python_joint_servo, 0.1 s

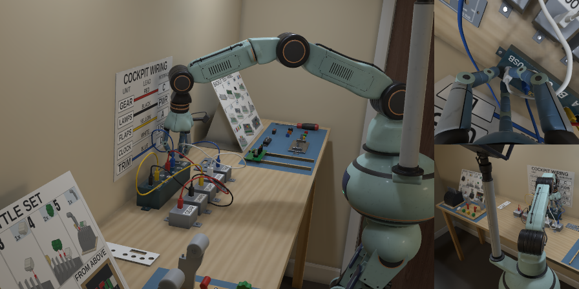R joints -22 59 51 -11 67 -68, 636 214 94, 4 -15 -99, -6 99 -15, 19, tips 0 -23 147, 14 5 147, -14 4 147. Torso joints 319. Base. Camera 82 1815 636, 24 -93 -29, -96 -28 7
arm.servo_j([-0.379, 1.034, 0.897, -0.197, 1.168, -1.181])
arm.gripper.move(0.019)
arm.move_thumb(0.000, -0.023, 0.147)
arm.move_index(0.014, 0.005, 0.147)
arm.move_middle(-0.014, 0.004, 0.147)
torso.move(0.319)
base.move(0.000, 0.000, 0.000)

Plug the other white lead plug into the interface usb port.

arm.servo_j([-0.378, 1.038, 0.897, -0.199, 1.165, -1.180])
arm.gripper.move(0.004)
arm.move_index(0.000, 0.002, 0.140)
arm.move_middle(0.001, 0.002, 0.141)
